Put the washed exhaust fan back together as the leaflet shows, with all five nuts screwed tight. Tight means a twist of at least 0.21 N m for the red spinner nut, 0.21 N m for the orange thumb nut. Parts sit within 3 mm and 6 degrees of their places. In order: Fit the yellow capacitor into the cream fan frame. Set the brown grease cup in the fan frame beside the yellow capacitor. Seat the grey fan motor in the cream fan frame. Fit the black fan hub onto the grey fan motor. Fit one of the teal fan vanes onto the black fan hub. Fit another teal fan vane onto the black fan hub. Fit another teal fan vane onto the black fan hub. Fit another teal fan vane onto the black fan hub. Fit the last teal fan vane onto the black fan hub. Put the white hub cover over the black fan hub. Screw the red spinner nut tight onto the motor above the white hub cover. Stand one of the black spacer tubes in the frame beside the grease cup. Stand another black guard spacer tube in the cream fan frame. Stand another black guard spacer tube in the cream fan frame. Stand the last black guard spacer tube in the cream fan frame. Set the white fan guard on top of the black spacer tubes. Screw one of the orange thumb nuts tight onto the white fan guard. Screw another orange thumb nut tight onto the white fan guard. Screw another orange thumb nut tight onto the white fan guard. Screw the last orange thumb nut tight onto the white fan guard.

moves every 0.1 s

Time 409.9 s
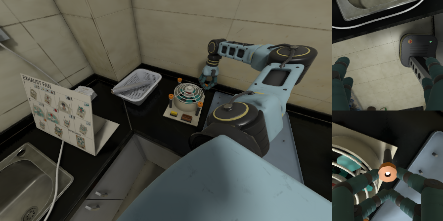C551 R561613389500599485600500497020t517483630i519518631m481506627r481495626e585543326 L401567189500600500566500575112t519566631i519434631m481434631r481566631e430548128 E452551

hold
R501499499500504500500
hold
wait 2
Rt501511496i499483493m500491495r500509495
Rt500501500i500501500m500499500r500499500
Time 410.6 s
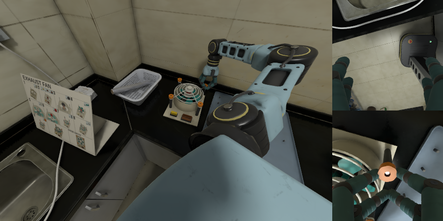C551 R561613389499599485600500491020t517482631i519518631m481506627r481495626e585543326 L401567189500600500566500575112t519566631i519434631m481434631r481566631e430548128 E452551

Rt500498500i500502500m500502500r500498500
Rt500496500i500504500m500504500r500496500
Rt501492500i500508500m500513502r500488502
R500499500t501492500m500515503r500485503
Rt501496500i500504500m500513503r500486503
